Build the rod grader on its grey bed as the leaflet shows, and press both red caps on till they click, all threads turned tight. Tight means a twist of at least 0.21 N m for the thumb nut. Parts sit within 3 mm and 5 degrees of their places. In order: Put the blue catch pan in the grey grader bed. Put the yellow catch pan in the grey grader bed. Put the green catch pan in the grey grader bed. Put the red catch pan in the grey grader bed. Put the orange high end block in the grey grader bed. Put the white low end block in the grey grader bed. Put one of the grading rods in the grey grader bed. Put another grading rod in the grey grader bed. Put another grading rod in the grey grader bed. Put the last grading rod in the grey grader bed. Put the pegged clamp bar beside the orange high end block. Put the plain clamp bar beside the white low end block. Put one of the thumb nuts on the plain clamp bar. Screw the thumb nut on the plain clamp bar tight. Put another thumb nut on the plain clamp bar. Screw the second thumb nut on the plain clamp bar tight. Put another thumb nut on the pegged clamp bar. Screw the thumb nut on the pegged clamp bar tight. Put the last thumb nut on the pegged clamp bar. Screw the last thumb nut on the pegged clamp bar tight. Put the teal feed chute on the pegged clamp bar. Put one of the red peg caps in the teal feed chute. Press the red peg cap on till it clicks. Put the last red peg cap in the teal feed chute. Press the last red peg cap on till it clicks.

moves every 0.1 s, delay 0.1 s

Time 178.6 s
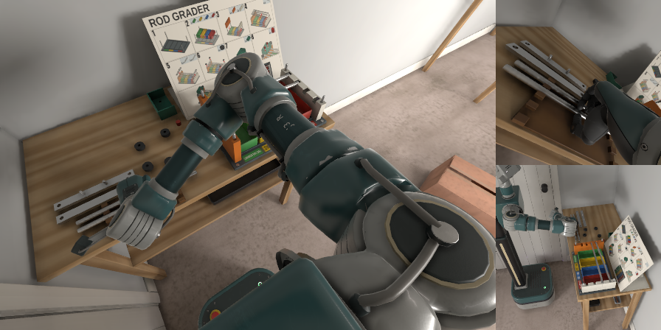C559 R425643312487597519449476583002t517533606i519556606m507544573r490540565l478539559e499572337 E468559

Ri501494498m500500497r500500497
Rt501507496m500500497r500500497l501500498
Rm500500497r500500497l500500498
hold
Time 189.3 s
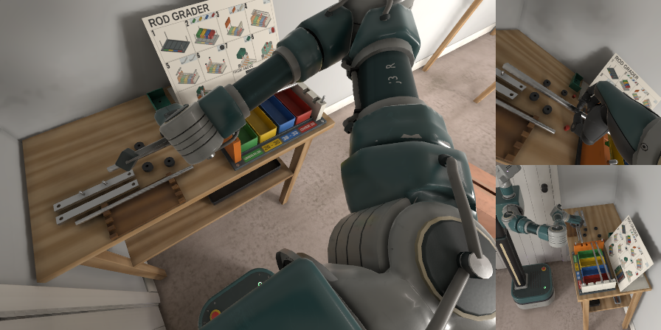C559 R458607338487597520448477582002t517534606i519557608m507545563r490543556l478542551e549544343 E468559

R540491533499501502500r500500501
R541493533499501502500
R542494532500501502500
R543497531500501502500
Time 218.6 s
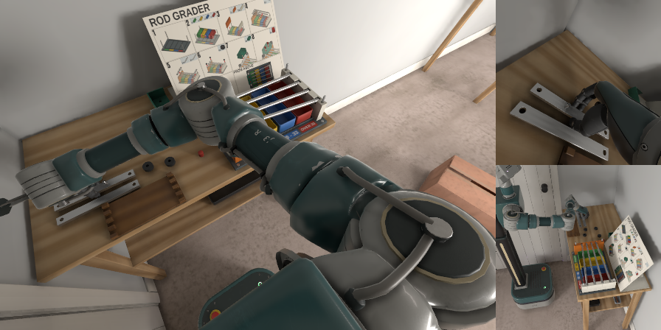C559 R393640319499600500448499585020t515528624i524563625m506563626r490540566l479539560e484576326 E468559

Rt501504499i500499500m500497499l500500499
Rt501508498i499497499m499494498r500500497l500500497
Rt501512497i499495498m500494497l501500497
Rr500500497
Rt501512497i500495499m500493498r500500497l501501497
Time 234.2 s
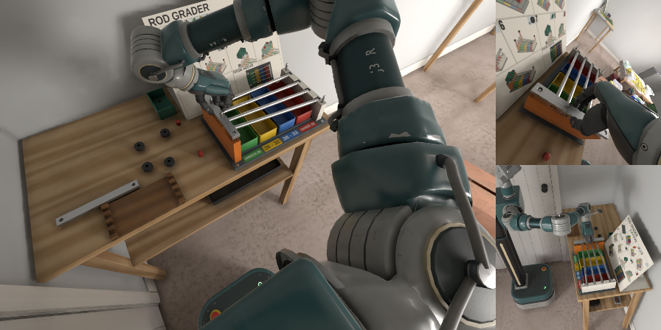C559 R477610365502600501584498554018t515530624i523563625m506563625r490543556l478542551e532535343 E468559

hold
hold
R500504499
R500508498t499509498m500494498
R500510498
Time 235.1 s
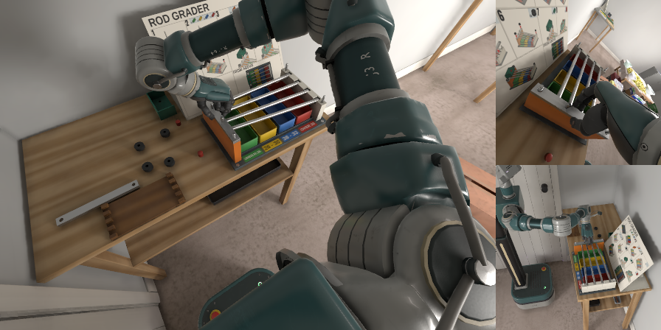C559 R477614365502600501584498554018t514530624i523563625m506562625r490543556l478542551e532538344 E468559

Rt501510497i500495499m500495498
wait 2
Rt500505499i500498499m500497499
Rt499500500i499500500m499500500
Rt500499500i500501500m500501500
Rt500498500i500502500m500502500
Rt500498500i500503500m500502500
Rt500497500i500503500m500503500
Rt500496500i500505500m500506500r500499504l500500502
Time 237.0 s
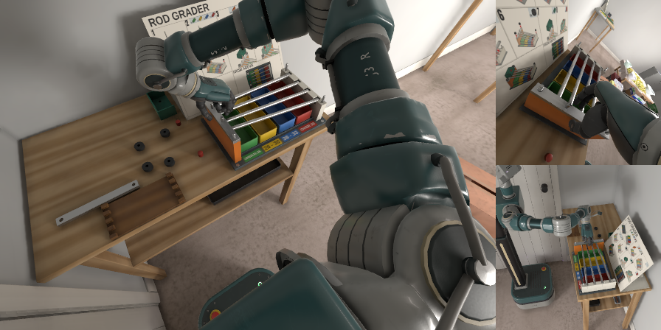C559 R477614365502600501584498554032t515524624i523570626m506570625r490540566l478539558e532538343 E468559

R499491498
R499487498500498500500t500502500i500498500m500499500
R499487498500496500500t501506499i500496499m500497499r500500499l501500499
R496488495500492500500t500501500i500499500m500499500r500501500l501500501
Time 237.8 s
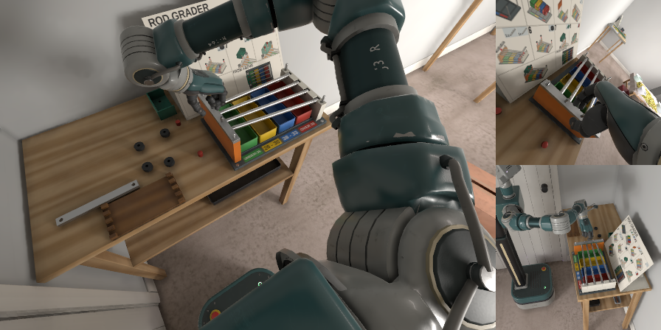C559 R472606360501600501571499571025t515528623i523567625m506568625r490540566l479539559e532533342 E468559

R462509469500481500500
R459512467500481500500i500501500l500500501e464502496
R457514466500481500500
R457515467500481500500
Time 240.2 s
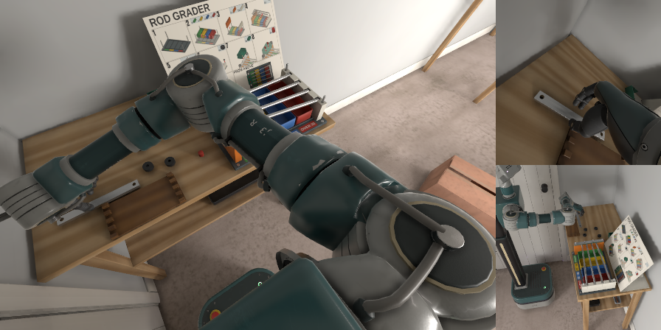C559 R396634308500600500446500584028t515526624i524568625m506568625r490541567l479539560e482567327 E468559

hold
R501502499e503506501
R501506499e503512500
R501511499e503519498
R500513499e506523498
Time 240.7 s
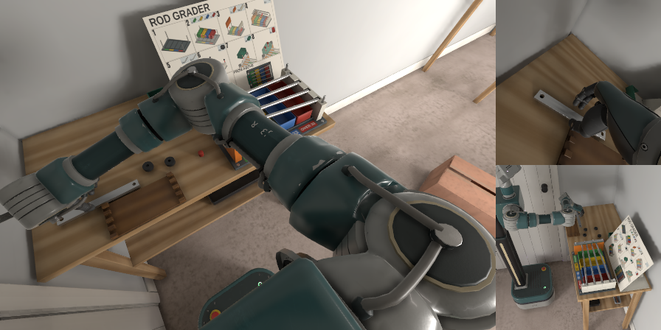C559 R397635308500600500446500584028t515526624i524568625m506568625r490541567l479539560e482569327 E468559

R500513499e504520497
R500510499e503516497
R500505498e501508498
hold
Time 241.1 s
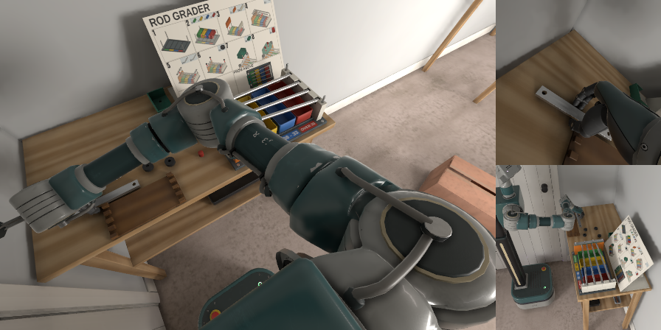C559 R396640308500600500446500584028t515525624i524568625m506568625r490541567l479539560e484577326 E468559

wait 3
R501501499500500500500
R501500499t500502500i500498500m500497500
Rt500505500i500496500m500495500
Ri500496500m500495500
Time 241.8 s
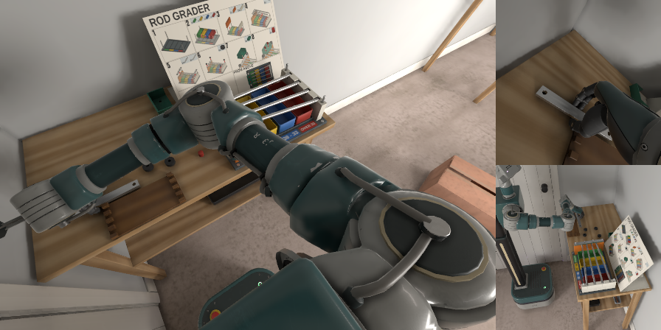C559 R397640308500600500446500584025t515527624i524566625m506566625r490541567l479539560e484577326 E468559

Rt500505500i500495500m500495500
Rt500504500i500495500m500495500
Rt500501500i500499500m500499500
Rt500507498i500498499m500497498r500500498l500500499
Rt501513496i499496498m500495497r500500497l501500497
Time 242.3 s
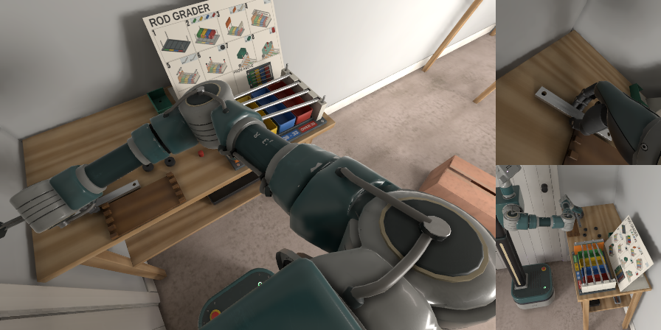C559 R397640308500600500446500584019t515529625i524563626m506563626r490541567l479539560e484577326 E468559

Rt501515495i499494498m500494497
Rr500500497
Rt501514496i499493498m500493497r500500497l501500497
hold
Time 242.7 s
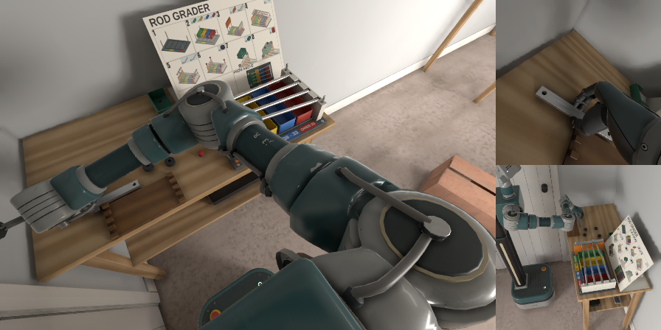C559 R397640308500600500446500584018t515531624i524563625m506563625r490540563l479539557e484577326 E468559

Rr500500497
Rr500500497l500500498
R500497499
R500494499r500501497l500500498
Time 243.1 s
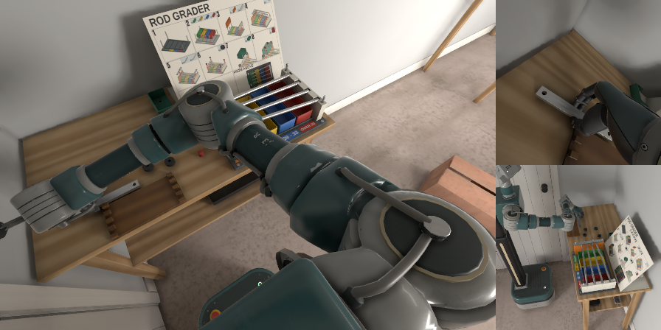C559 R397640308500600500446500584017t515531624i524563625m507563625r491540559l479539554e484577326 E468559

R500492499
R500492499
Rr499501499l500501499
hold
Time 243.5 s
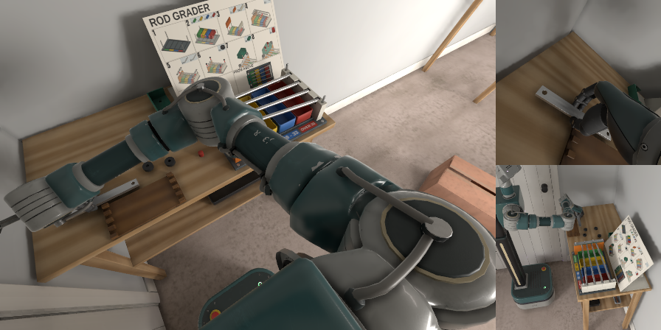C559 R397638308500600500446500584017t515531624i524563625m507563625r491541557l479539552e484576326 E468559

R500499499
Rr500501499l500501499
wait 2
R501495500500501500500
R504490502500503500500
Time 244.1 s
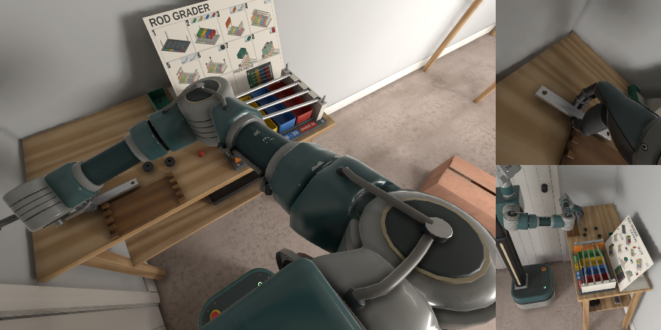C559 R397637308500600500446500584017t515531624i524563625m507563625r490542556l478541551e484576326 E468559

R511483506500506500500
R519478511501508500500
R529475518501510500500
R536474522501511500500
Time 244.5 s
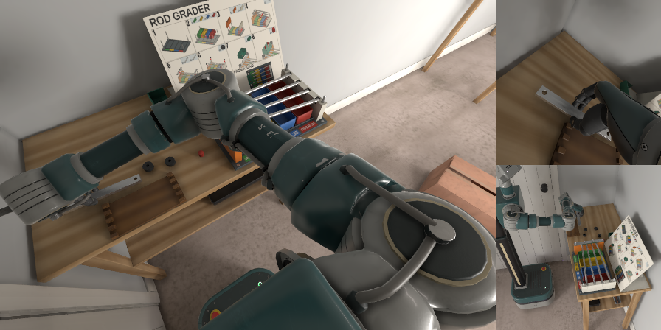C559 R401631311499600500453499588017t515531624i524563625m507563625r490542556l478541551e487573329 E468559

R540475524500511500500e531491519
R540476525500510499500e533491518
R541478526501510499500e535490517
R541480526501510499500e535487515
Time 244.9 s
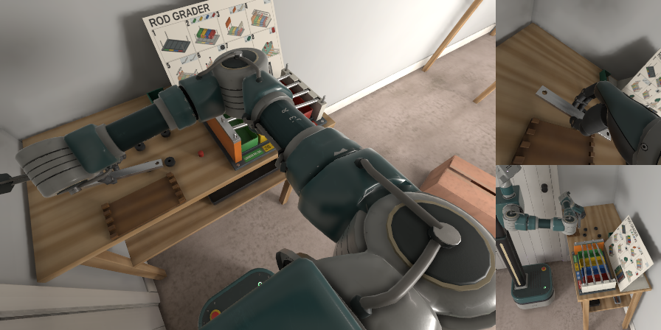C559 R419619323499600501469499595017t515531624i524563625m507563625r490542556l478541551e503567339 E468559

R541481526501511499500e536479514
R541482527501511499500e537477512
R541483528500511499500
R541485528500511499500
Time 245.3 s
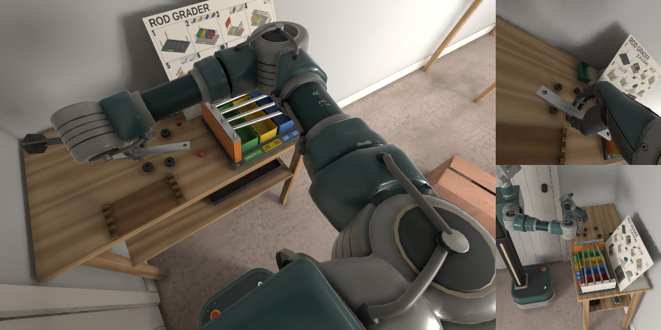C559 R437611335500600503485497599017t515531624i524563625m507563625r490542556l478541551e520559344 E468559

R541485529501512499500
R541487530501512499500
R540488530501512500500
R540489530501512500500
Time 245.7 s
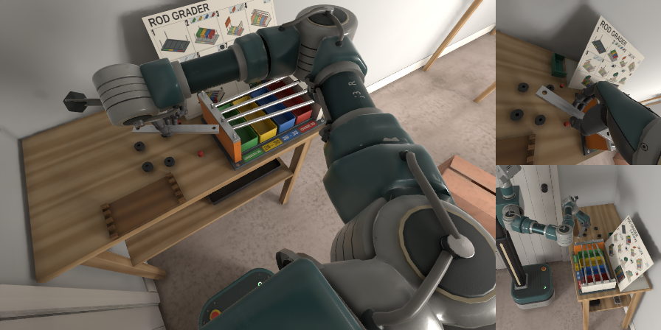C559 R453606347500600503500497600017t515531624i524563625m507563625r490542556l478541551e532556345 E468559

R540489531501512499500
R540491531500512499500
R541493531500513499500
R541494531501513499500
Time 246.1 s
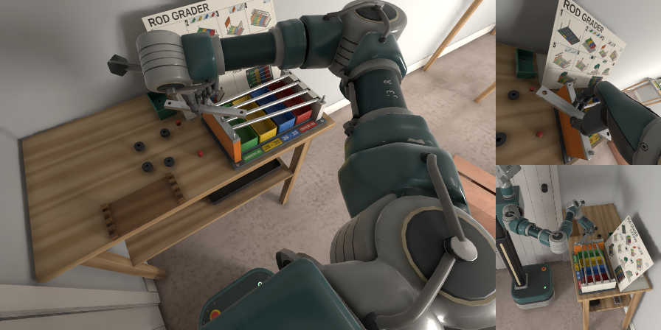C559 R471602361501600503518497598017t515531624i524563625m507563625r490542556l478541551e549554344 E468559

R541494530501513499500
R542496530501514499500
R543498529501514499500
R543499529501514499500
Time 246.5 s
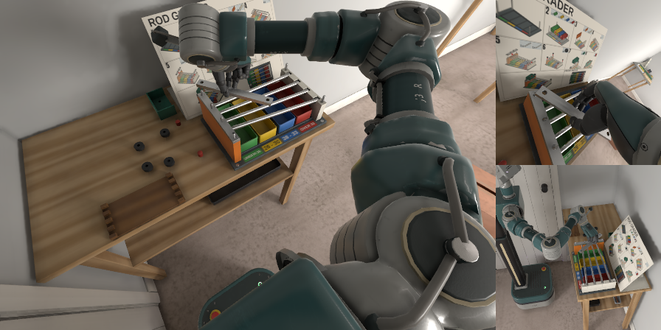C559 R491600376503600504540496592017t515531624i524563625m507563625r490542556l478541551e564554339 E468559

R543501528501514499500
R543502527501514499500t502514496m499493498r500501499l500501500
R544503527501514499500
R544504527501514499500
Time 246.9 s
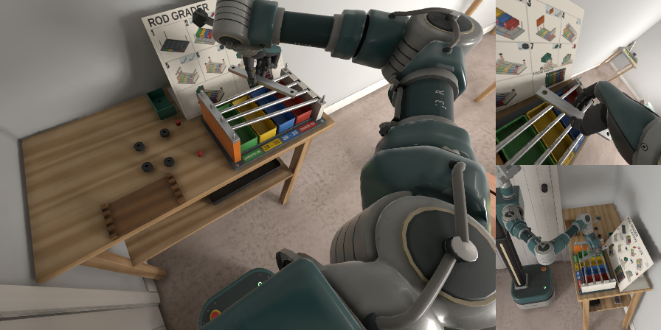C559 R510601389505600503558495581017t515531624i524563625m506563625r490543556l478542551e572554335 E468559

R544506526501515499500
R544507525501515499500
R542508524501514499500
R538508522501514499500
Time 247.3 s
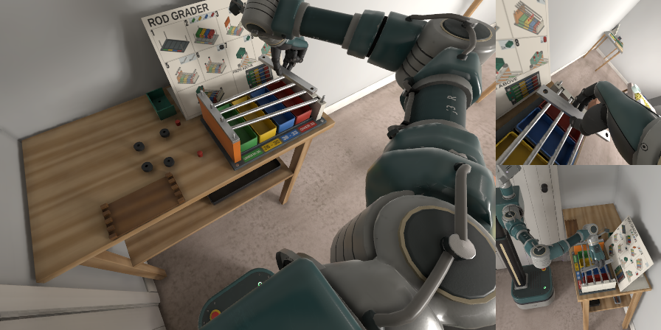C559 R530604401506600503574493566017t516530624i524563625m506563626r490543556l478542551e576556333 E468559

R530508517501512500500
R520508511501509500500
R511507505501505499500
R503506501501502499500
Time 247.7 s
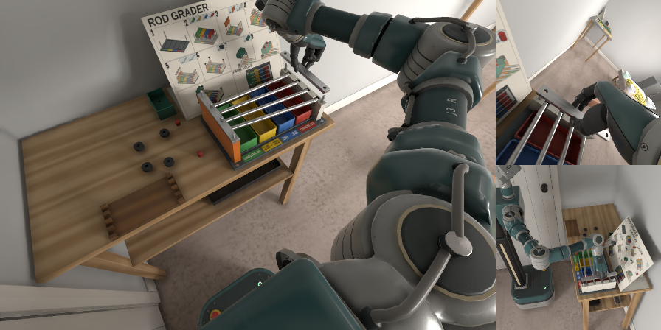C559 R541608408507600502584493554017t516530624i524563625m506563626r490543556l478542551e576557333 E468559

hold
R500500499
R500499499500500500500
hold
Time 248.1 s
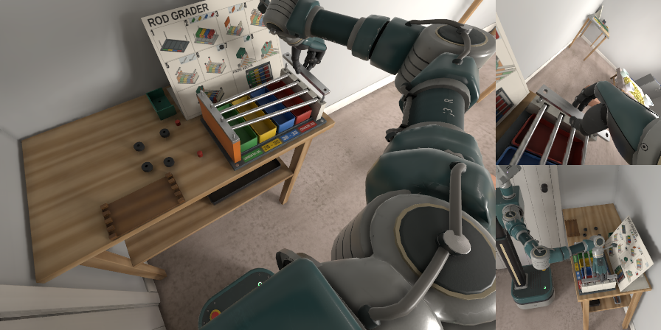C559 R542610408507600503584492553017t516530624i524563625m506563626r490543556l478542551e576557333 E468559

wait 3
R499498498
hold
R500498498
R500498498
hold
hold
R500500499499500501500
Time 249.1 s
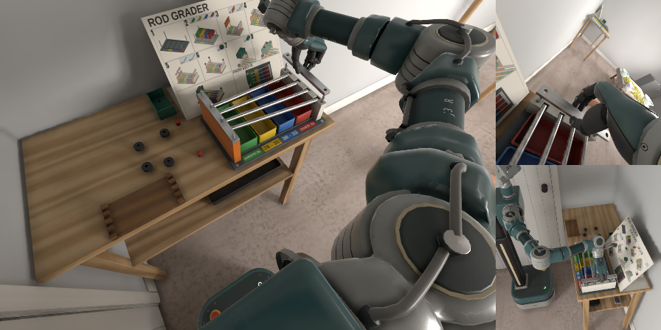C559 R542610408507600503585492553017t516530624i524563625m506563626r490543556l478542551e576557333 E468559

R500503499497499502500
R501506499496499502500
R501509499496499502500t500514496
R501510499
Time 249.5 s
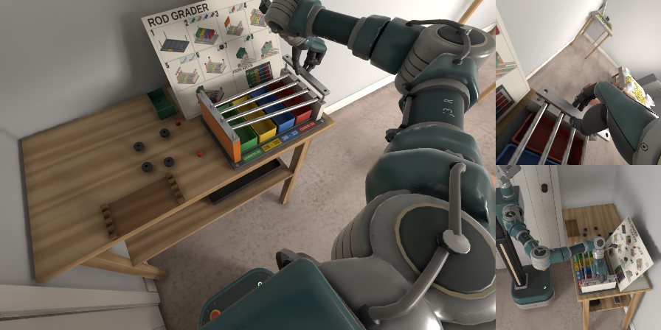C559 R542611408505600499584496554017t516530624i524563625m506563626r490543556l478542551e576558333 E468559

R500509498499499500500
R500505498
hold
hold
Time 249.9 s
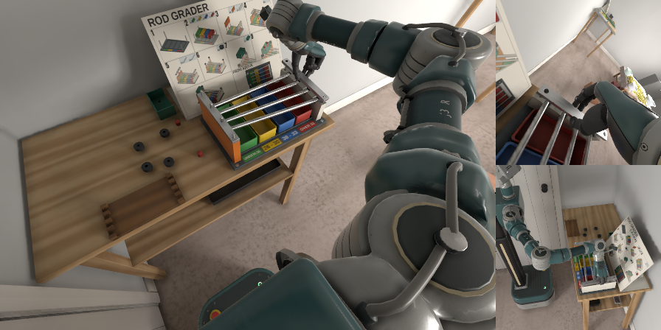C559 R543615408504600496584498555017t515531624i524563625m506563626r490543556l478542551e575559333 E468559

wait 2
R500499499
R501499500
R500499501
R498499501
R496499498
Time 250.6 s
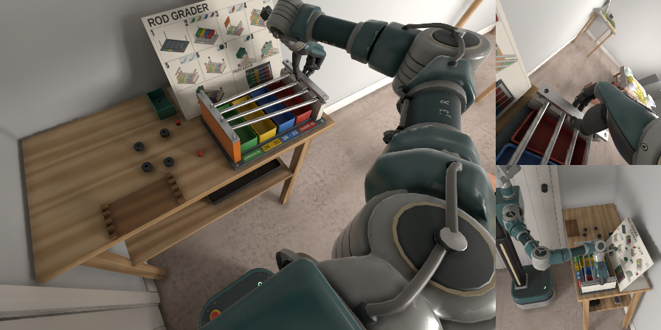C559 R543616409504600496584498555017t515531624i524563625m506563626r490543556l478542551e575559334 E468559

R496498497
R497498496
R499498495
R501499495t501513496m500491496
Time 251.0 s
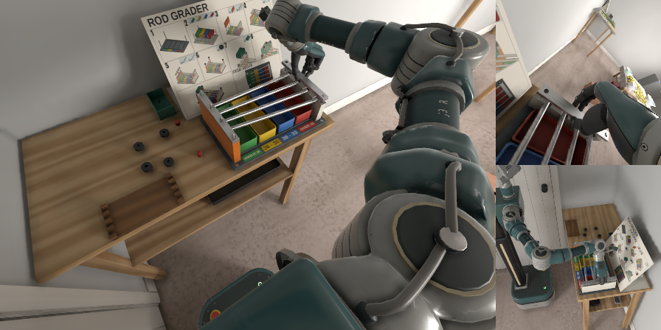C559 R542616408505600497584498555017t515531624i524564625m506563626r490543556l478542551e575559333 E468559

R502499497
R502499499
R502499501e499496501
R500499501
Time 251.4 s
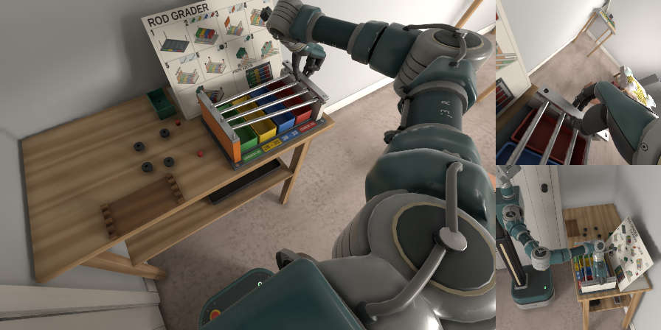C559 R543616408504600497584498555017t516531624i524563625m507563626r490543556l478542551e576559333 E468559

R497498500
R497498498
R499497498
hold
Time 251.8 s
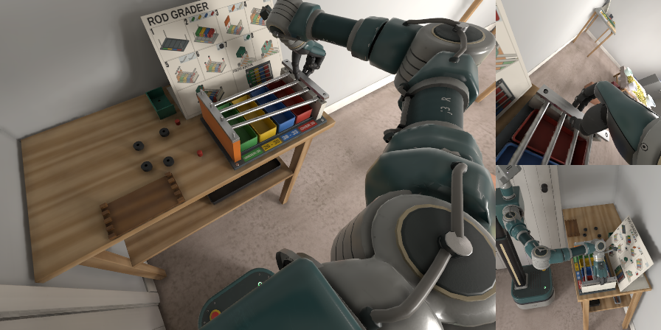C559 R543615408505600496584498555017t515531624i524563625m507563625r490543556l478542551e575557334 E468559

R500498498
hold
hold
hold
R499503498499500500500
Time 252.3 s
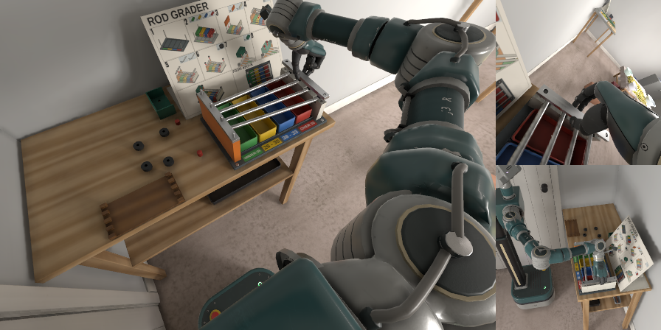C559 R543615408504600497584498555017t515531624i524563625m507563625r490543556l478542551e575557333 E468559

R499507498499501499500
R498510499
R498509499
R499506498
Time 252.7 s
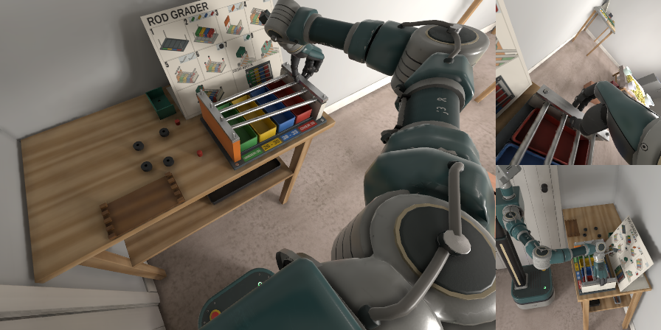C559 R543618409505600496584498554017t515531624i524563625m507563625r490543556l478542551e574558334 E468559

hold
hold
hold
hold
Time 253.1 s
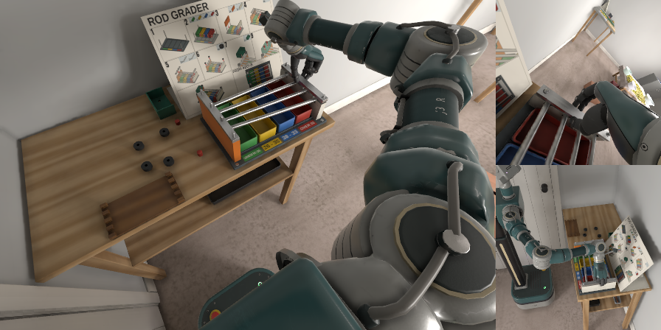C559 R543619409505600496584498554017t515531624i524563625m507562625r490543556l478542551e574558335 E468559

hold
R500500497
R500499496
R500499496
hold
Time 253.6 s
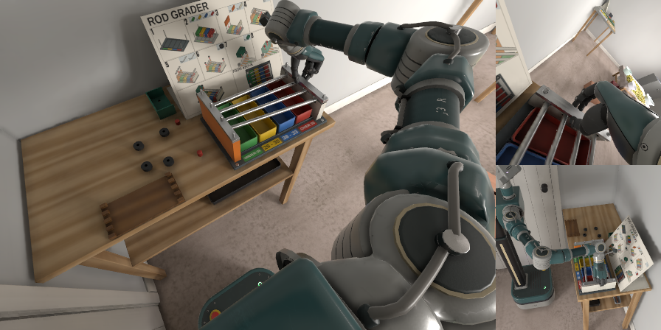C559 R543619408505600496584498554017t516531624i524563625m507563625r490543556l478542551e574558334 E468559

R498499499
R497500502
hold
hold
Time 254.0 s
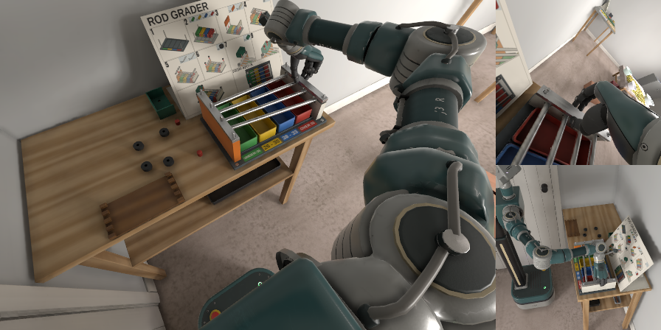C559 R542619409505600495584498554017t515531624i524563625m506563625r490543556l478542551e573558335 E468559

R498500498
R497500496
hold
hold
R500500498
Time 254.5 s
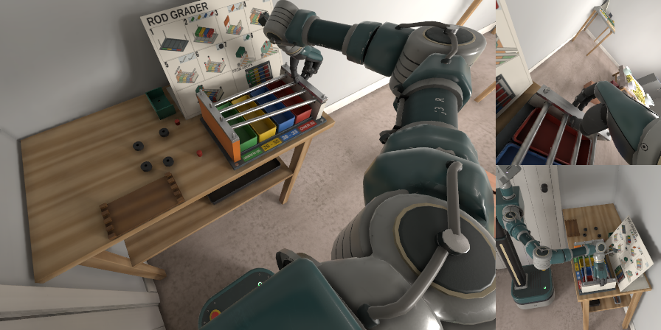C559 R542619408505600496584498554017t515532624i524564625m507563625r490543556l478542551e573558334 E468559

R502500499
R502500500
hold
R500500498
R498501498
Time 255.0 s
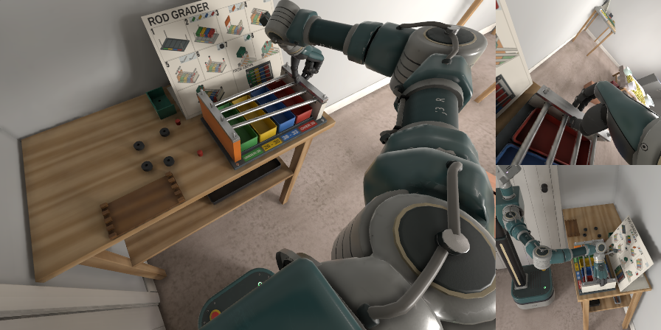C559 R543619409505600495584498554017t515531624i524563625m507562625r490543556l478542551e574558334 E468559

R498501498
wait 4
R499500496
R499499495
hold
R498499497
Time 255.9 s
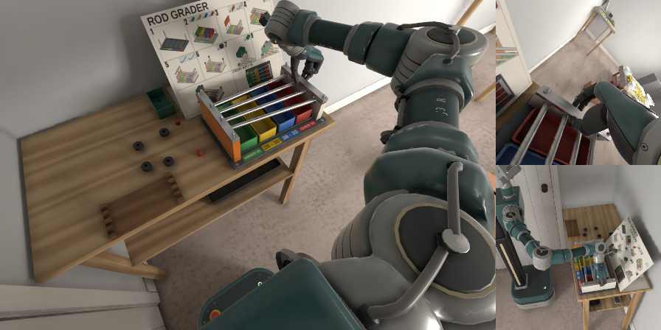C559 R543619408505600496584498554017t515531624i524563625m507563625r490543556l478542551e574558334 E468559

R499499499
R499499502
hold
R500500500
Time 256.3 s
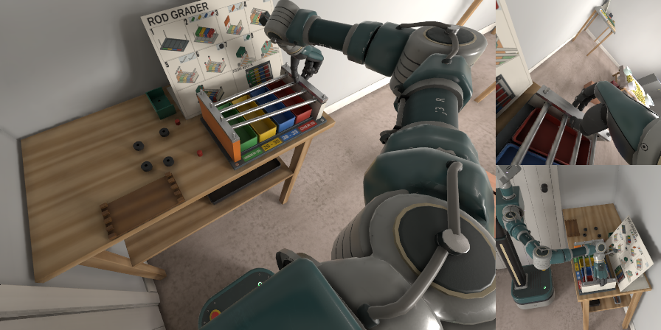C559 R543619409505600495584498554017t515531624i524563625m507563625r490543556l478542551e574558335 E468559

R501500498
R502500497500500500500
hold
R500499498
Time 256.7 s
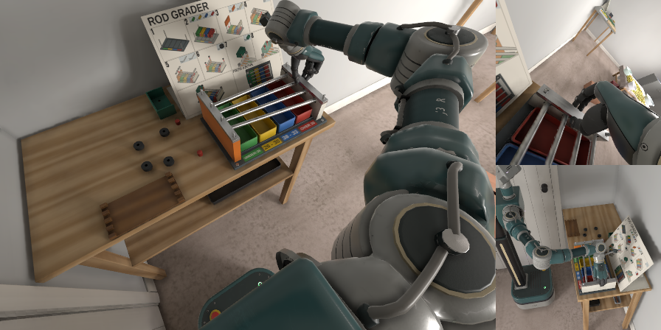C559 R543619408505600495584498554017t515531624i524563625m507563625r490543556l478542551e574558334 E468559

R497498498
R494498499
hold
hold
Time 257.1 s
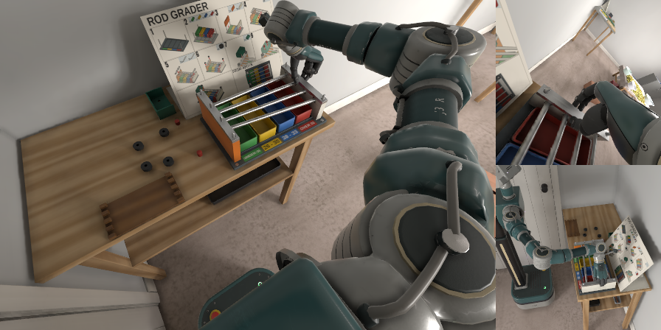C559 R542619408505600495584498554017t515531624i524563625m507563625r490543556l478542551e573558334 E468559

R499498498
R500499498
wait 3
R499499498
Rt502512497i500493498
hold
hold
R499500498t500506498i499497499m499496498
Rt499500500i499500500m499500500
Rt500499500i499501500m500501500
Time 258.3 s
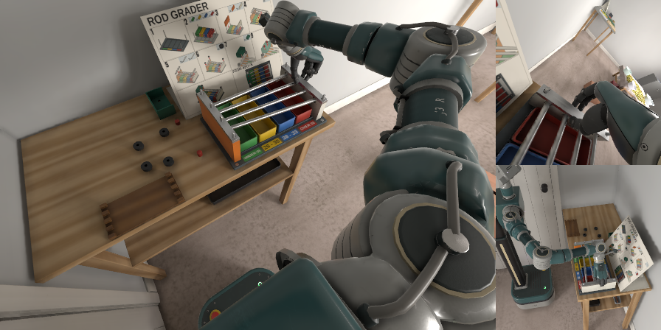C559 R543620408505600495584498554018t516531624i525563625m507563625r490543556l478542551e574558334 E468559

R499499498t500498500i500501500m501501500
Rt500498500i500502500m501502500
Rt500497500i500502500m500502500
Rt500495500i500505500m500506500r500498504l500499503
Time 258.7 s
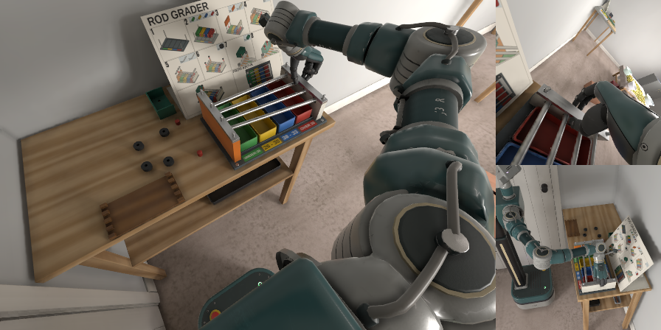C559 R542620408505600495584498554023t515528624i524567625m507566626r490543556l478542551e574558334 E468559

hold
Ri500503500m500503500r500498507l501498506
Rr500500504l500499503
Rr500500504l500500503
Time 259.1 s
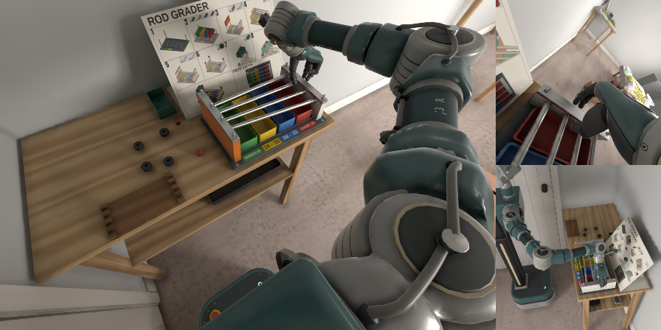C559 R542620408505600495584498554032t515524624i524571625m507571626r490541562l478540556e574558334 E468559

Rl500500502
Rr500500502
Rr500500502
Rl501500501
R500496499r500499501
R500490499r500499501
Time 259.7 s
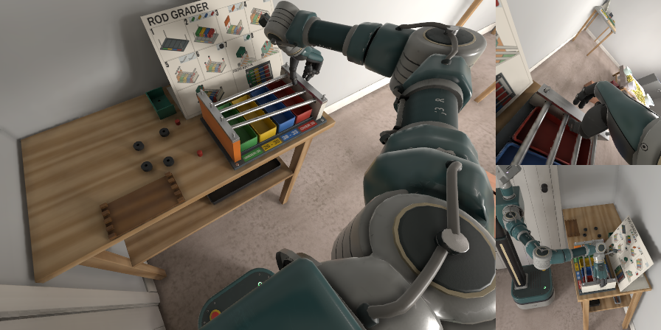C559 R542619408505600495584498554032t515524624i524571625m507571626r490541565l479540558e574558334 E468559

R502480495l500499501
R506470488
R514469478
R522474467
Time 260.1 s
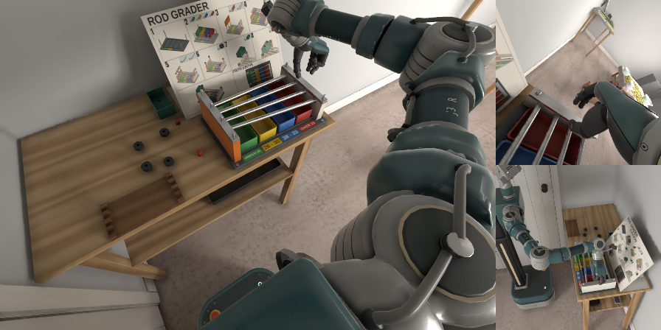C559 R546609404505600495584498554032t515524624i524571625m507571626r490540566l479539559e580555331 E468559

R528483466
R530492474
R525501490
R516508509
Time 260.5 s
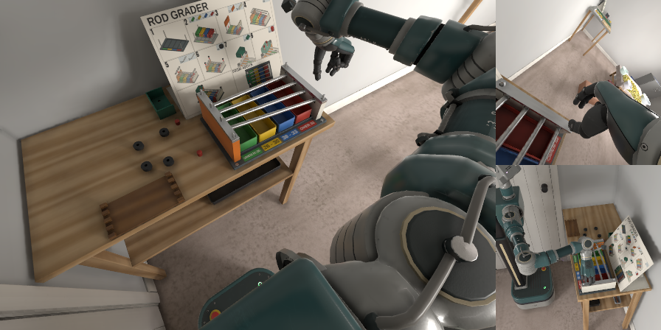C559 R556604394505600496584498554032t515524624i524571625m507571626r490540566l479539559e590555323 E468559

R499512521
R478512525
R465512524
R462513520
